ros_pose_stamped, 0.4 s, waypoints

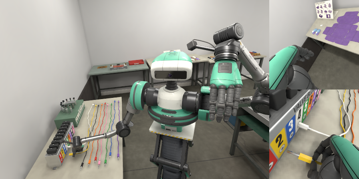R 273 -690 839, 27 -24 -93, -86 -49 -13, 0, tips 18 36 107, 19 53 108, 7 45 63, -10 43 55, -22 42 51. L 407 223 1500, 0 0 -100, -100 0 0, 96, tips 15 12 123, 21 -106 124, 4 -106 125, -13 -107 122, -28 -104 102. Base. Camera 887 200 1766, -81 -42 -40, -42 90 -9
right_pose: {position: {x: 0.2733, y: -0.6904, z: 0.8392}, orientation: {x: 0.843, y: -0.506, z: 0.180, w: 0.031}}
right_gripper: {position: 0.0000}
right_thumb: {thumb_x: 0.0178, thumb_y: 0.0357, thumb_z: 0.1066}
right_index: {index_x: 0.0192, index_y: 0.0525, index_z: 0.1081}
right_middle: {middle_x: 0.0068, middle_y: 0.0448, middle_z: 0.0627}
right_ring: {ring_x: -0.0102, ring_y: 0.0433, ring_z: 0.0554}
right_little: {little_x: -0.0220, little_y: 0.0421, little_z: 0.0505}
left_pose: {position: {x: 0.4065, y: 0.2230, z: 1.5000}, orientation: {x: 0.708, y: -0.707, z: -0.001, w: 0.001}}
left_gripper: {position: 0.0960}
left_thumb: {thumb_x: 0.0150, thumb_y: 0.0120, thumb_z: 0.1231}
left_index: {index_x: 0.0211, index_y: -0.1057, index_z: 0.1242}
left_middle: {middle_x: 0.0040, middle_y: -0.1062, middle_z: 0.1253}
left_ring: {ring_x: -0.0126, ring_y: -0.1069, ring_z: 0.1215}
left_little: {little_x: -0.0281, little_y: -0.1044, little_z: 0.1022}
base: {forward: 0.0000, left: 0.0000, turn_left: 0.000}

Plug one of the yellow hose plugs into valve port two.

right_pose: {position: {x: 0.2796, y: -0.7031, z: 0.8405}, orientation: {x: 0.843, y: -0.506, z: 0.180, w: 0.031}}
right_gripper: {position: 0.0006}
right_thumb: {thumb_x: 0.0192, thumb_y: 0.0512, thumb_z: 0.0976}
right_index: {index_x: 0.0221, index_y: 0.0385, index_z: 0.0981}
right_ring: {ring_x: -0.0104, ring_y: 0.0433, ring_z: 0.0555}
right_little: {little_x: -0.0212, little_y: 0.0413, little_z: 0.0514}
left_pose: {position: {x: 0.4063, y: 0.2229, z: 1.5001}, orientation: {x: 0.707, y: -0.707, z: -0.001, w: 0.001}}
base: {forward: -0.0001, left: 0.0001, turn_left: 0.000}
